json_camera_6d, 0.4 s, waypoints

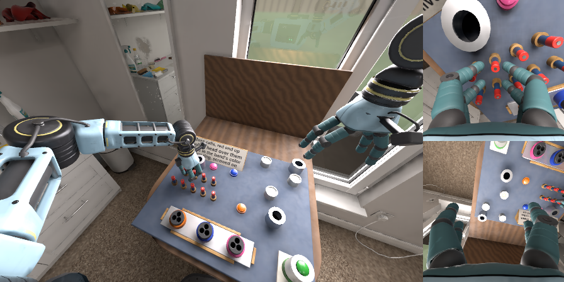R 291 24 348, 0 72 69, -99 -9 9, 112, tips 19 -66 131, 19 66 131, -19 66 131, -19 -66 131. L -90 136 631, 0 72 69, 67 51 -54, 28, tips 19 22 131, 19 -23 131, -19 -23 131, -19 23 131. Base. Camera 595, 0 -72 -69
{"right": {"position": [0.291, 0.024, 0.348], "rotation": [-0.129, 0.687, -0.715, -0.992, -0.089, 0.094], "gripper": 0.112, "thumb": [0.019, -0.066, 0.131], "index": [0.019, 0.066, 0.131], "middle": [-0.019, 0.066, 0.131], "ring": [-0.019, -0.066, 0.131]}, "left": {"position": [-0.090, 0.136, 0.631], "rotation": [0.739, -0.464, 0.488, 0.673, 0.509, -0.536], "gripper": 0.028, "thumb": [0.019, 0.022, 0.131], "index": [0.019, -0.023, 0.131], "middle": [-0.019, -0.023, 0.131], "ring": [-0.019, 0.023, 0.131]}, "base": [0.000, 0.000, 0.000]}

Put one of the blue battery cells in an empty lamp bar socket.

{"right": {"position": [0.291, 0.024, 0.348], "rotation": [-0.129, 0.686, -0.716, -0.992, -0.089, 0.094], "gripper": 0.112, "thumb": [0.019, -0.066, 0.131], "index": [0.019, 0.066, 0.131], "middle": [-0.019, 0.066, 0.131], "ring": [-0.019, -0.066, 0.131]}, "left": {"position": [-0.090, 0.137, 0.632], "rotation": [0.739, -0.467, 0.485, 0.673, 0.510, -0.535], "gripper": 0.027, "thumb": [0.019, 0.022, 0.131], "index": [0.019, -0.022, 0.131], "middle": [-0.019, -0.022, 0.131], "ring": [-0.019, 0.021, 0.132]}, "base": [0.000, 0.000, 0.000]}
